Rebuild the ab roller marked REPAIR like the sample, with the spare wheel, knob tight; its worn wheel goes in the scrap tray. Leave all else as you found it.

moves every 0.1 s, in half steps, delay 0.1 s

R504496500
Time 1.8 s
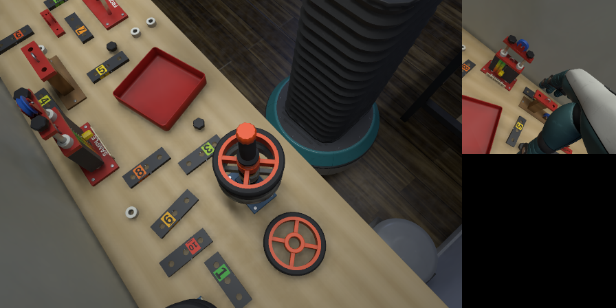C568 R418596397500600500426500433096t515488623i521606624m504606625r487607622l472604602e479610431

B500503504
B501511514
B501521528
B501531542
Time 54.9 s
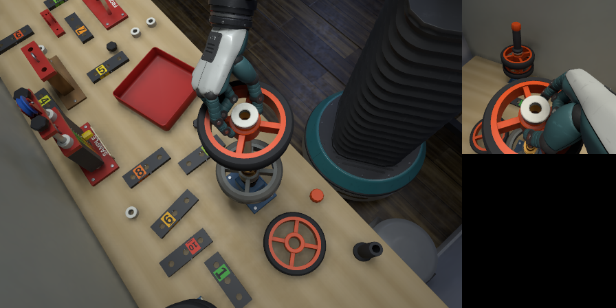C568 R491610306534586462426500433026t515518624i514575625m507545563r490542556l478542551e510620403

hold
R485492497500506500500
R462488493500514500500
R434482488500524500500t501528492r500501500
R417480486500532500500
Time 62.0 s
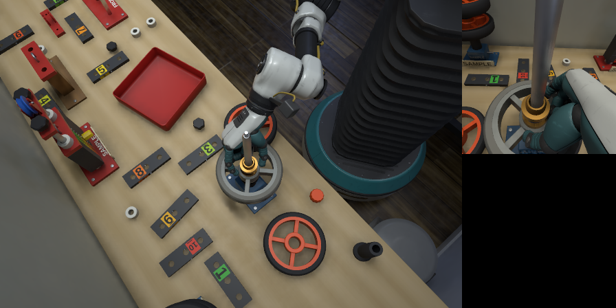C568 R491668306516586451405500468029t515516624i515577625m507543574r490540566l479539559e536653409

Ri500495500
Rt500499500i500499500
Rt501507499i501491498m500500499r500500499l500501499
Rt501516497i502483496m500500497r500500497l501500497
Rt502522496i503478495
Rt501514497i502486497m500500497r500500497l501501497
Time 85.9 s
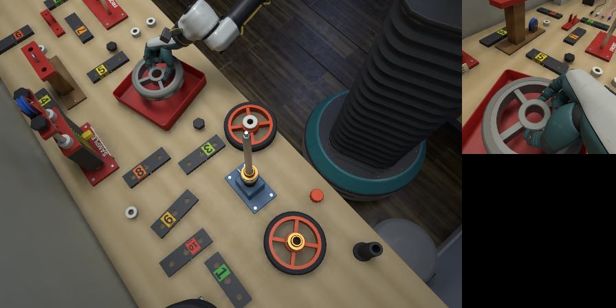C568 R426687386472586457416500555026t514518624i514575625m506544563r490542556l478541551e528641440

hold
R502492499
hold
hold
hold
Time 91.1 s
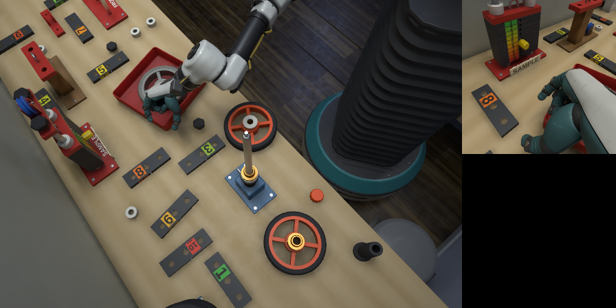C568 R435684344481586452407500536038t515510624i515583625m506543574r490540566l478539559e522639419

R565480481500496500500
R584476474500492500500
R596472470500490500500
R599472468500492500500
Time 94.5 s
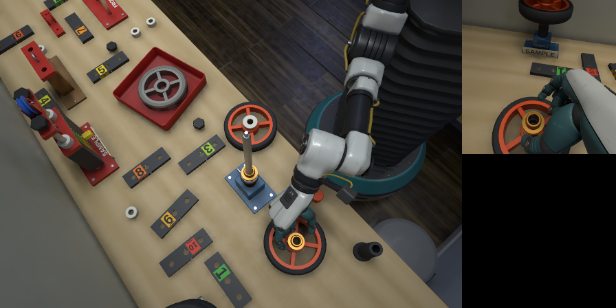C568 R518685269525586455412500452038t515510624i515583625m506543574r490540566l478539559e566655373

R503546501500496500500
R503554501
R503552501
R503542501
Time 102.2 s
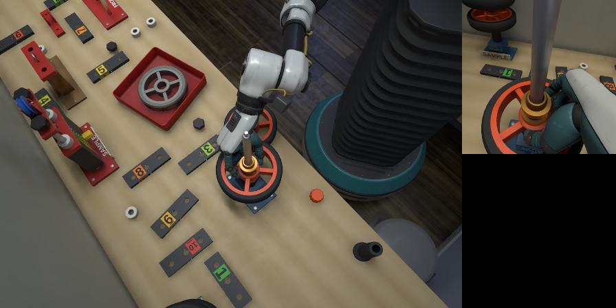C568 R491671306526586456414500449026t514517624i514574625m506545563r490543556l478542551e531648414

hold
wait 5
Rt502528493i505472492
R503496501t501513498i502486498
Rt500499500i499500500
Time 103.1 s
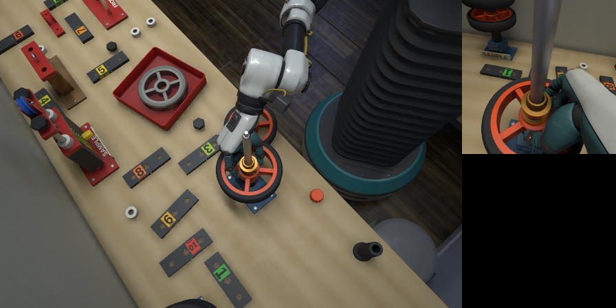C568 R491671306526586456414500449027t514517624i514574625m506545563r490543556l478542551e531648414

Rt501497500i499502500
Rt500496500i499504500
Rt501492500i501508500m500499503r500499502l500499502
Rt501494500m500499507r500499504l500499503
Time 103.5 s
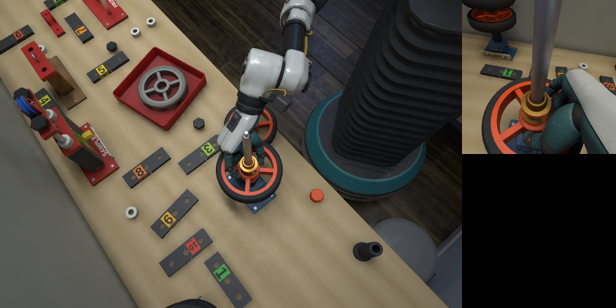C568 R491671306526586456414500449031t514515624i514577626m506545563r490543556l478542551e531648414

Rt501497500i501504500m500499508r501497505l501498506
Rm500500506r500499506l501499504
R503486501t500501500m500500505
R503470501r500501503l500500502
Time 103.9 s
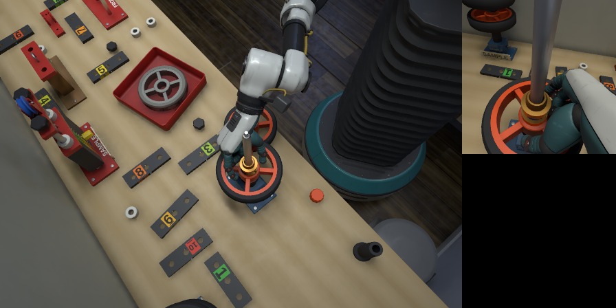C568 R491671306526586456414500449039t515509624i515584626m506543571r490540561l478540556e531648414

R499460503500504500500r500500502
R498458508500510500500r500500502l500500502
R494462519500520500500
R493464529498530501500r500500501
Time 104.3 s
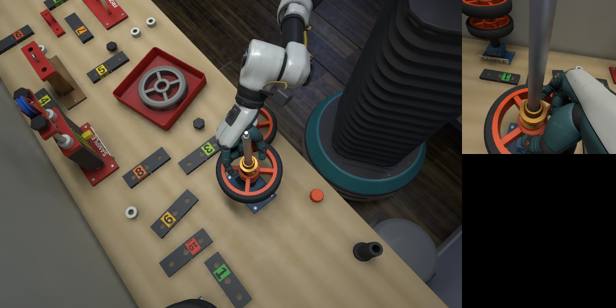C568 R491664307525586455412500452038t515510624i515584626m506543574r490541565l478540558e528646414

R491466537498536501500
R490470540501538502500l501499501
R490484549502538499500
R493498561502536499500
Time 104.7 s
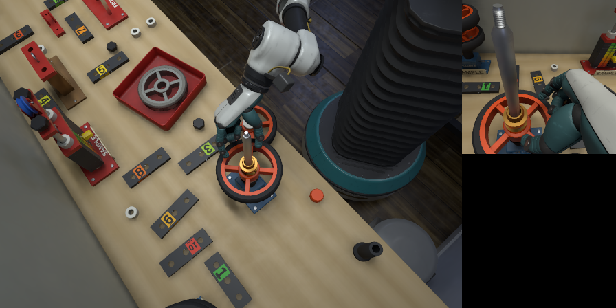C568 R488657314512586450403499475038t515510624i515584626m506543574r490540566l478540559e526644419

R498518572500536500500
R504538578500536500500
R512554576500538500500
R518564566500538500500
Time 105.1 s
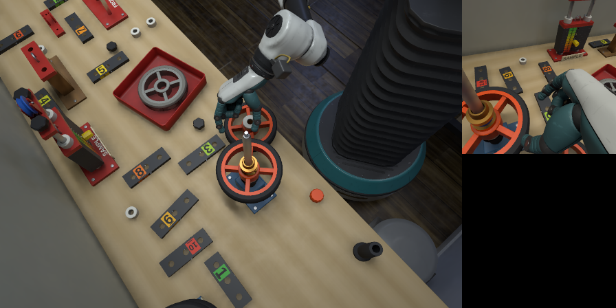C568 R486663331497586449400500506038t515510624i515584626m506543574r490540566l479539560e526641434

R522572552500536500500
R523576547502538499500
R524576544502538499500
R523574542501536502500
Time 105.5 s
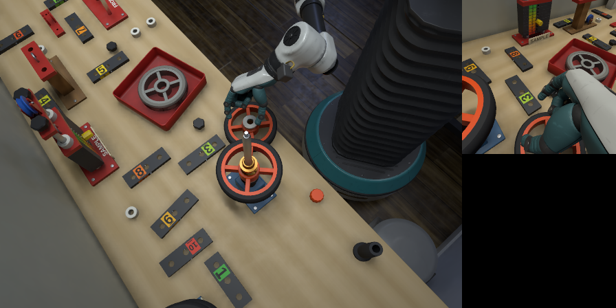C568 R489677342485586451405500530038t515510624i515584626m506543574r490540566l479539560e540652435

R519564535501530502500
R516546525500522500500
R509524513500514500500
R506510506
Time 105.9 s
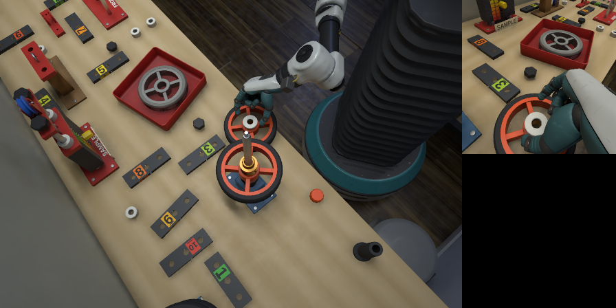C568 R493690350474586455413500550038t515510624i515584626m506543574r490540566l479539560e555660434

hold
hold
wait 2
R501496497
R500498496
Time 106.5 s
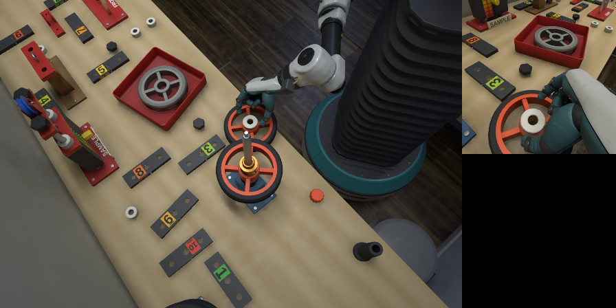C568 R494692351473586456415500552038t515510624i515584626m506543574r490540566l479539560e556661433

hold
hold
R502500499
R502514499
R500528500
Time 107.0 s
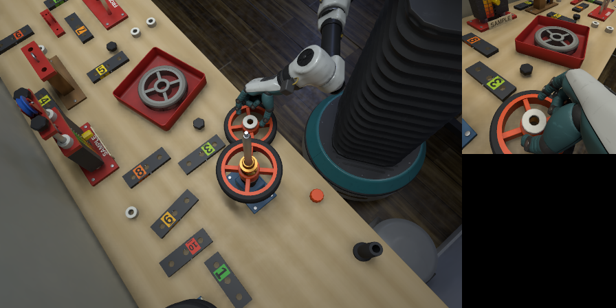C568 R493692350473586456415500552038t515510624i515584626m506543574r490540566l479539560e556661433

R500536500
R503540501
R504534500
R502524499
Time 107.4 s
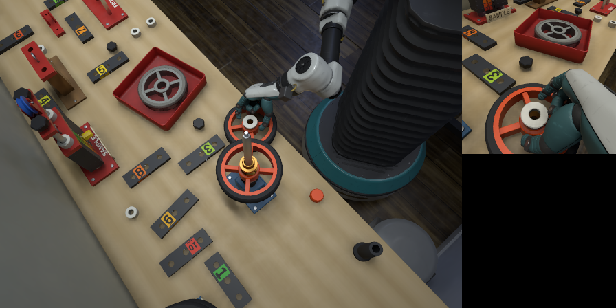C568 R493700351473586456415500552038t515510624i515584626m506543574r490540566l479539560e559662432

R501510497
R502502499
hold
hold
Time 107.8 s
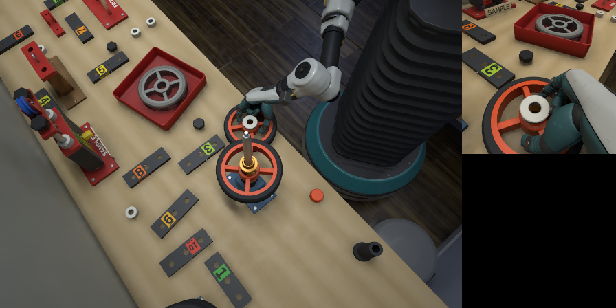C568 R493703350473586456415500552038t515510624i515584626m506543574r490540566l479539560e560662432

hold
Rt500505500i500496500
hold
Ri500496500
Rt500504500i500495500
Rt500504500i500495500
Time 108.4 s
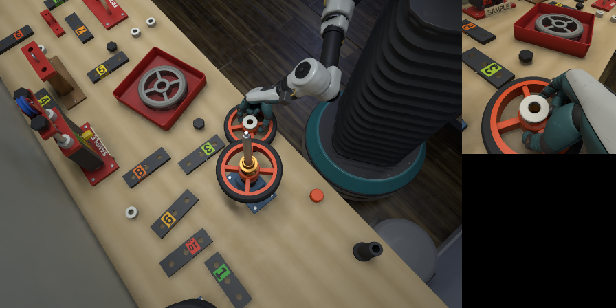C568 R493703351473586456415500552032t515514624i515580626m506543574r490540566l479539560e560662432

Ri500494500
Rt500499500i500498499
Rt501510499i501488498m500500499r500500499l500500499
Rt502521496i503478495m500500497r500500497l500500497
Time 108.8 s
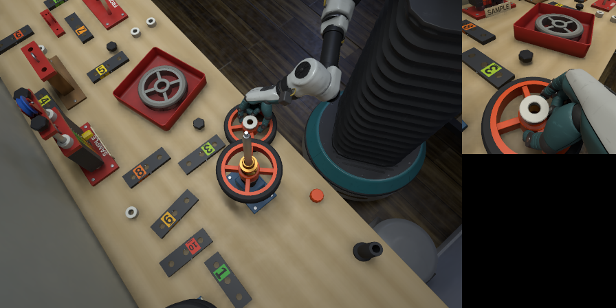C568 R493703351473586456415500552029t515516624i515577625m506543574r490540566l479539560e560662432

Rt503530492i504472492l501500497
Rm500500497r500500497
Rt503530492i503471491m500500497r500500497l501501497
R502494499i503471492m500500497
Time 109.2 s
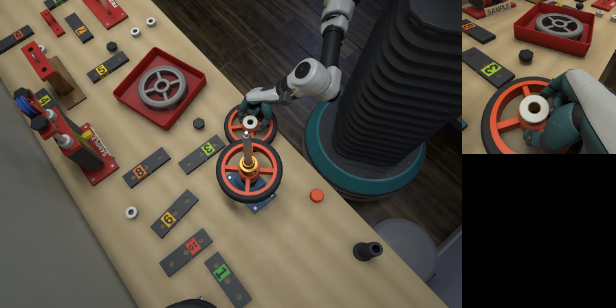C568 R493703351473586456415500552025t515518624i516575625m506543570r490540563l479539556e560662432

R502478499m500500497r500500497
R497460499500498500500m500500497r500501497l500500498
R484448495500496500500
R467446493500492500500t503529492m500500497r500501497l500500498
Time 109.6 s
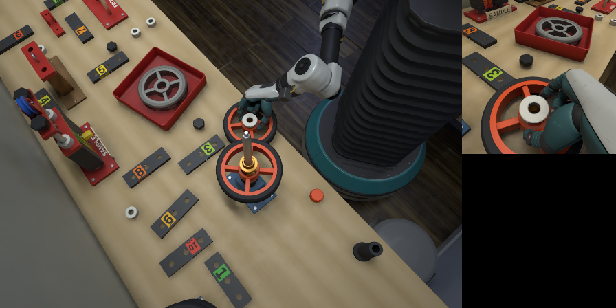C568 R492698350474586456414500551025t515518624i516574626m506543566r490541559l479540553e556661433

R439446488500488500500
R414450485500484500500
R398454481500480500500m500501498r499501499l500501499
R397454479500478500500
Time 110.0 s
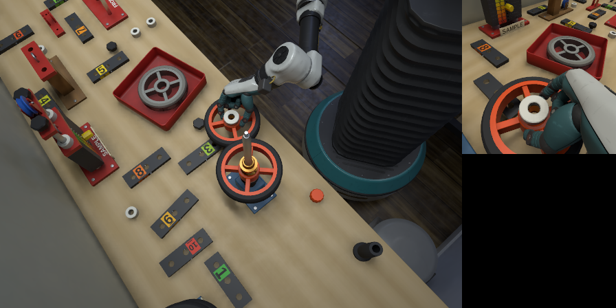C568 R478689348478586454410500543025t515518624i516574626m506543564r490541557l479540552e542653435

R407446471500474500500
R420434462501470502500
R441420450501466502500
R460412444498462501500
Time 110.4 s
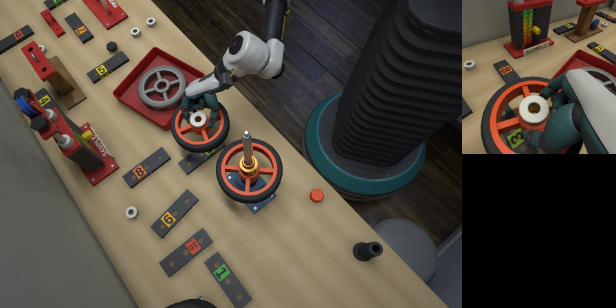C568 R459678341488586451403500524026t515518624i516574626m506544563r490542556l478541551e523637434

R475406438498460501500
R488406436500462500500
R498404435500464500500
R506404435501464502500
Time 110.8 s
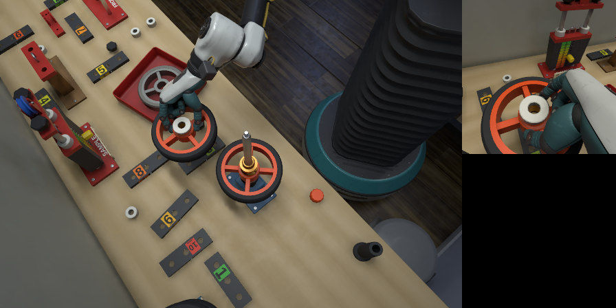C568 R454659327503586449400501495026t515518624i516574626m506544563r490542556l478541551e514626428

R513404436499464503500
R518406433498464501500
R521406434500464500500t504529492m500501500r500501499l500501500
R523406435500464500500
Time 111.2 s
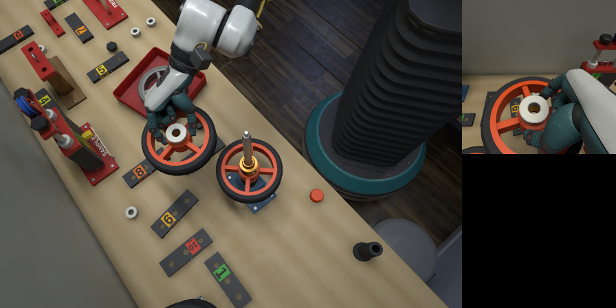C568 R457640313516586451405500469026t515518624i516574626m506544563r490542556l478541551e512626414

R526404435498464501500
R530404438498464501500
R536404441498466501500
R544404446499466503500
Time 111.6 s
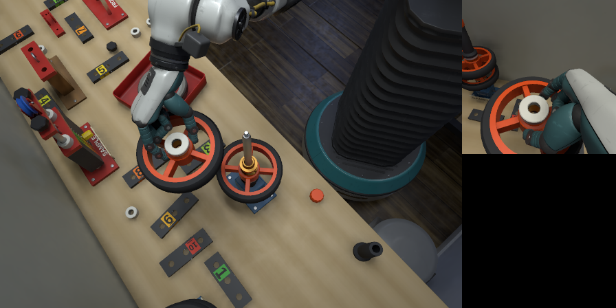C568 R462622300529586457416500445026t516518624i516574626m506545563r490543556l478542551e514623392

R553412459499470503500
R559430479500478500500
R561460507
R564486533498502501500
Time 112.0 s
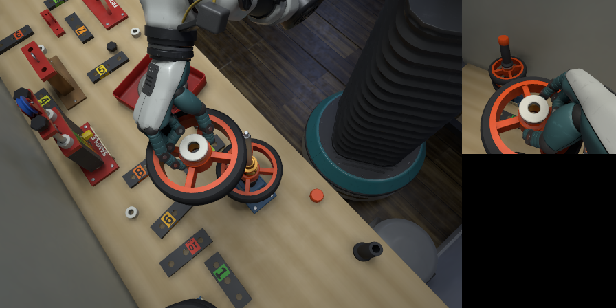C568 R475606293536586464429500430026t516518624i516574626m506545563r490543556l478542551e516616376

R567510555498510501500
R569518563499514498500
R558518552501512497500
R543512533499508498500
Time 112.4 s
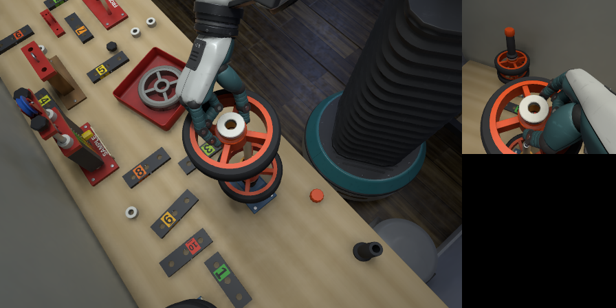C568 R487609303532586461424499436026t516518624i516574626m506545563r490543556l478542551e513622392

R522504515
R509498504
hold
R503494501
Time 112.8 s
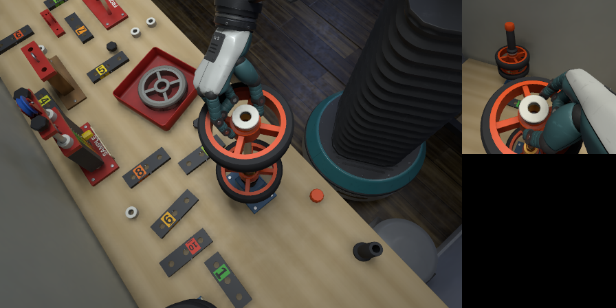C568 R491611306532586459422499437026t516518624i516574626m506545563r490543556l478542551e511622402

R502496504
R503508505502496499500
R503522505502494499500
R502534504
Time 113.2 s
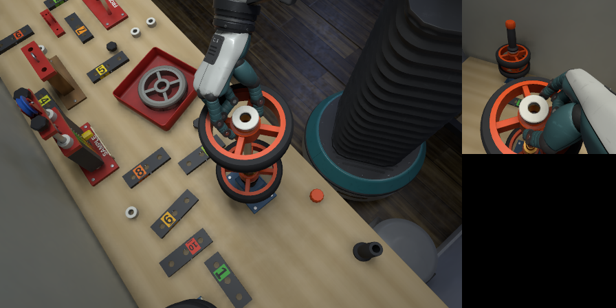C568 R491613306533586461423501436026t516518624i516574626m506545563r490543556l478542551e510621404

R501540502
R503542501
R503542501
R504540503
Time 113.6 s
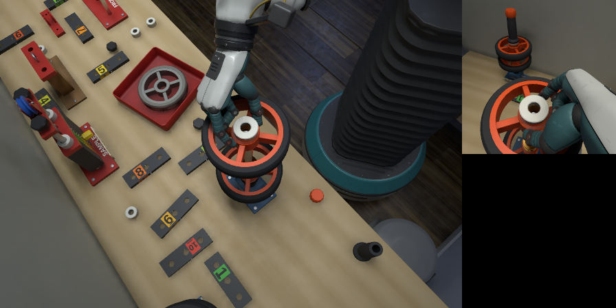C568 R491623306534586461424501435026t516518624i516574626m506545563r490543556l478542551e510623409

R504544503
R503554501
R503566501
R503572501
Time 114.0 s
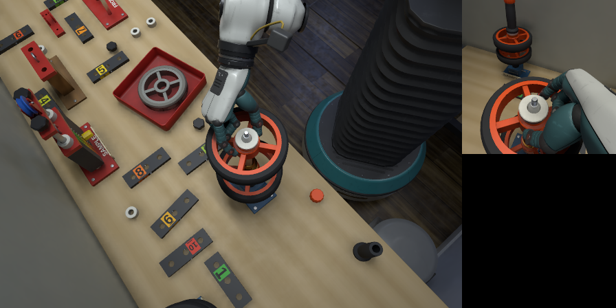C568 R491635307534586461424501435026t516518624i516574626m506545563r490543556l478542551e512626413

R503570501
R503556501
R503536501
R503524501
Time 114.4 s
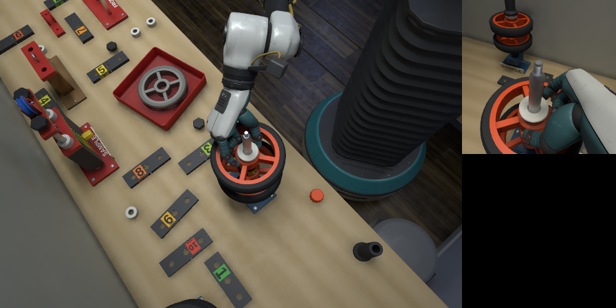C568 R491649306534586461424501435026t516518624i516574626m506545563r490543556l478542551e517633415

R504520503
R503516501
R503514501
R503506501
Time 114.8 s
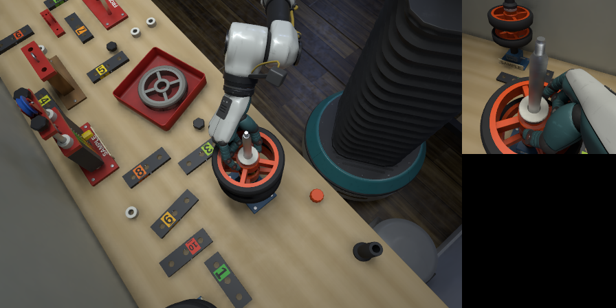C568 R491654306534586461424501435026t516518624i516574626m506545563r490543556l478542551e519636416

hold
hold
R503498501t503522495i501478495
Rt501508499i500493499
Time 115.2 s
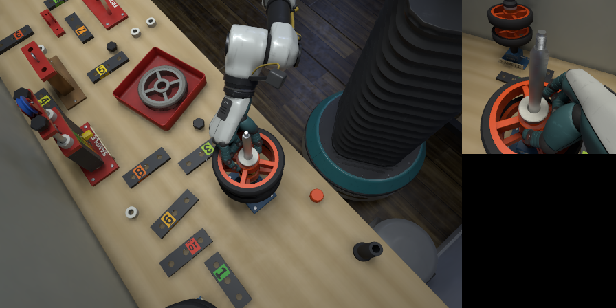C568 R491655307534586461424500435026t516518624i516574626m506545563r490543556l478542551e519637416

Rt500499500i500501500
Rt499497500i501503500
Rt499495500i501505500
Rt499492500i500509500m500499505r500498504l501498503
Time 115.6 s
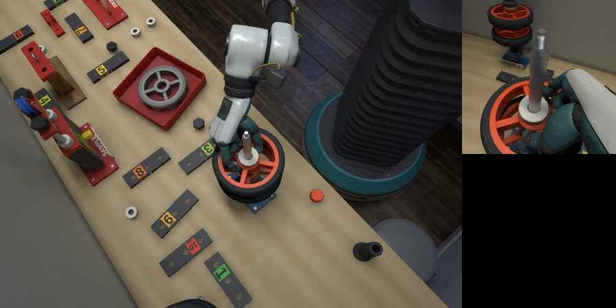C568 R491655307534586461424500435031t516515624i516577626m506545563r490543556l478542551e519637416

Rt499494500i499506500m500498507r500499504l500499503
Rt499497500i499503500m500498507r500498507l501498505
R503492501m500500506l500499503
R503476501t500501500m500500505r500500504l500500502
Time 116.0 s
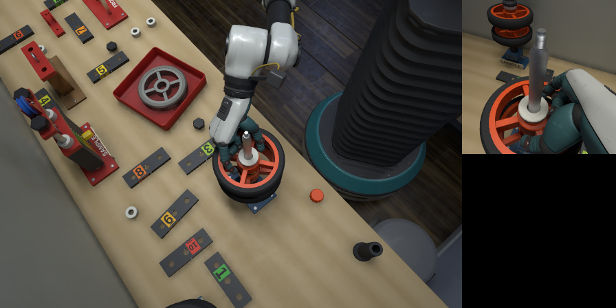C568 R491655307534586461424501435039t515509624i515584626m506543570r490541561l478540555e519637416

R502458499r500500502l500500502
R504440498r500500502
R504432500r500500502
R504428500501498502500r500500502l501500502
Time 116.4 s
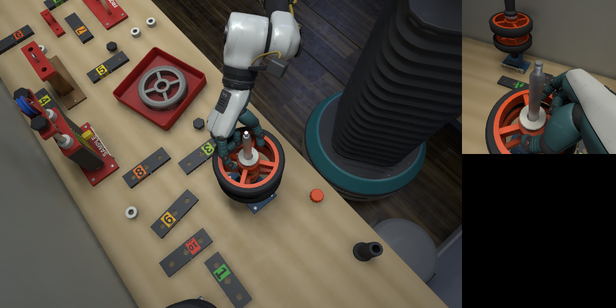C568 R491646306534586461424500435038t515510624i515584626m506543574r490541565l478540558e517633415

R503428501
R504428500500498500500
R504428498
R507428496500498500500
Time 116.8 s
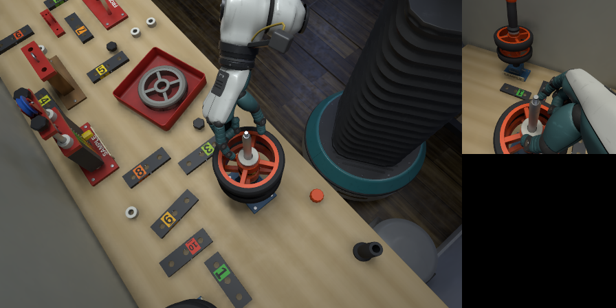C568 R491631307534586462424500435038t515510624i515584626m506543574r490541566l479540559e512627413

R511430496500496500500
R522436490500494500500l500499500
R535442485500490500500
R551462477500486500500
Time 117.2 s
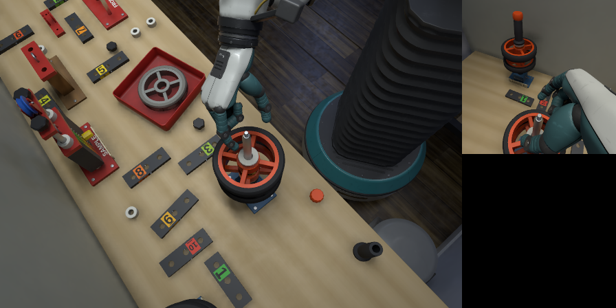C568 R495616305535586463427500431038t515510624i515584626m506543574r490541566l478539559e512624403

R563482470500484500500
R576504463500480500500
R584518461500478500500
R587532459500478500500
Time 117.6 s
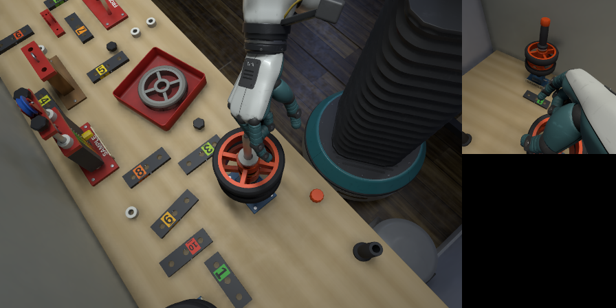C568 R508616298540586468436500423038t515510624i515584626m506543574r490541566l478539559e518630391

R589542458500478500500
R588554456500478500500
R583562457500478500500
R576566456500480500500
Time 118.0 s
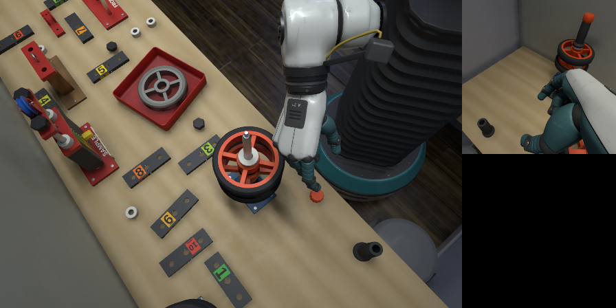C568 R526626289545586475450501414038t515510624i515584626m506543574r490541566l478539559e534641378

R572570456498482501500
R565576457498482501500
R561582457500484500500
R554584457500486500500
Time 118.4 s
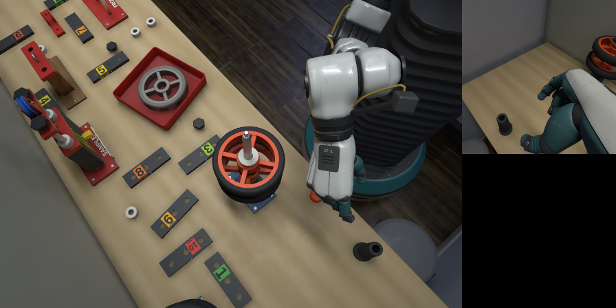C568 R541643280548586481462500407038t515510624i515584626m506543574r490541566l478539559e552649371

R551588456500486500500
R549588460498486501500
R549588460498486501500
R545584462498488501500
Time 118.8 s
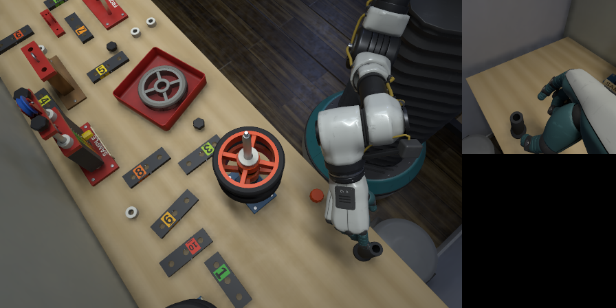C568 R551662271550586486473500404038t515510624i515584626m506543574r490541566l478539559e564651368

R543578463500490500500
R533558473500492500500
R522538481
R511516492498498501500
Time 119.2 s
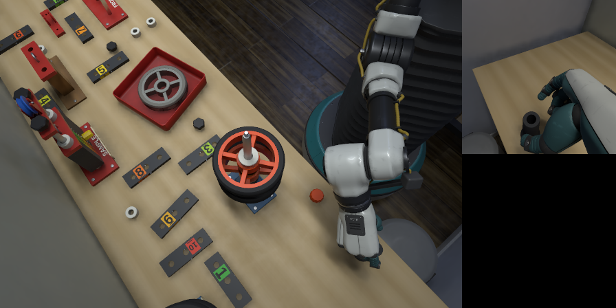C568 R559678263551586490480501402038t515510624i515584626m506543574r490541566l478539559e570651364

R504502500
hold
hold
hold
hold
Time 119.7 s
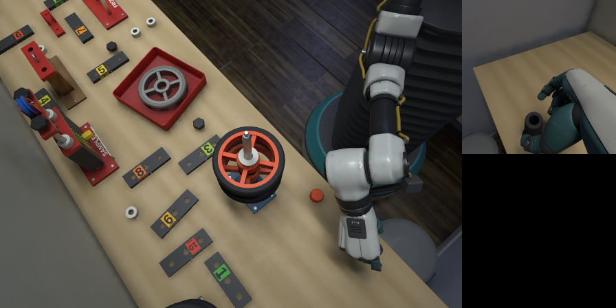C568 R560679263551586490480500402038t515510624i515584626m506543574r490541566l478539559e571650364

hold
R504496503
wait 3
R503516501t500504500i500496500
R502538499
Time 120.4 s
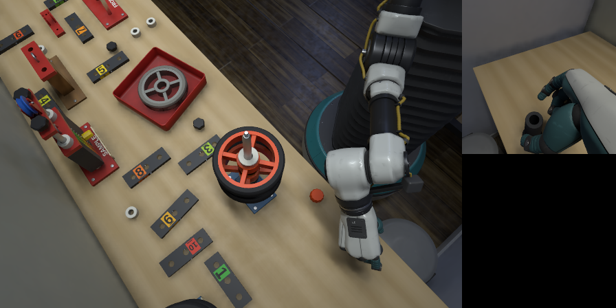C568 R560679263550586490480500402038t515510624i515584626m506543574r490541566l478539559e571650364

R503552501t500504500i500496500
R501552502t500504500i500495500
R501544502
R501530502t500503500i500496500r500500499
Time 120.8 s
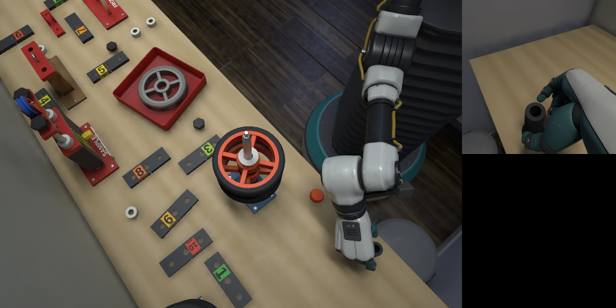C568 R560689263551586490481500402031t515514624i515579626m506543574r490541566l478539559e571651365

R503512501t500512498i501487498m500500498r500500498l501501498
R504502503t500501500i500500499m500500501r500499500l501500500
Ri500503500m500500501
Ri499507501r500500501
